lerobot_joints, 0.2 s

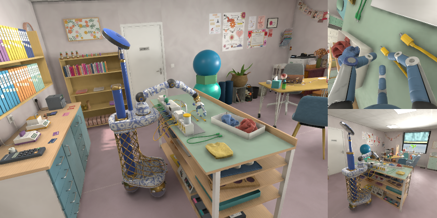R joints 4 66 10 64 -65 71 -56, 657 -178 917, 1 -77 -64, -2 64 -77, 31, tips 0 -24 147, 20 11 146, -21 12 147. Torso joints 584. Base. Camera -78 -1723 1660, 19 91 -36, 97 -24 -8
{"j1.pos": 3.8, "j2.pos": 65.6, "j3.pos": 10.0, "j4.pos": 63.6, "j5.pos": -65.1, "j6.pos": 71.1, "j7.pos": -56.0, "grip.pos": 22, "thumb_x.pos": 0.0, "thumb_y.pos": -23.7, "thumb_z.pos": 146.9, "index_x.pos": 20.1, "index_y.pos": 11.5, "index_z.pos": 146.4, "middle_x.pos": -20.6, "middle_y.pos": 11.6, "middle_z.pos": 146.8, "t1.pos": 584.3, "forward.pos": 0.0, "left.pos": 0.0, "turn_left.pos": 0.0}

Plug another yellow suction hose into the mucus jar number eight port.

{"j1.pos": 4.9, "j2.pos": 66.8, "j3.pos": 10.0, "j4.pos": 63.0, "j5.pos": -65.7, "j6.pos": 70.5, "j7.pos": -55.8, "grip.pos": 22, "thumb_x.pos": 0.0, "thumb_y.pos": -23.6, "thumb_z.pos": 146.9, "index_x.pos": 20.5, "index_y.pos": 11.6, "index_z.pos": 146.2, "middle_x.pos": -20.9, "middle_y.pos": 12.0, "middle_z.pos": 146.1, "t1.pos": 584.0, "forward.pos": 0.0, "left.pos": 0.0, "turn_left.pos": 0.0}
